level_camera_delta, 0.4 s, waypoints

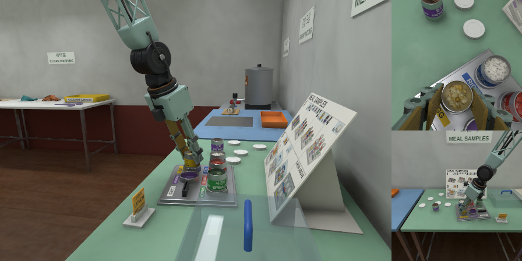R -21 281 827, 30 91 27, 67 0 -74, 50. Base. Camera 1205, 0 23 97, 100 2 0

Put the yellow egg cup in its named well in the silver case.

R500501500499499500515 B500500500
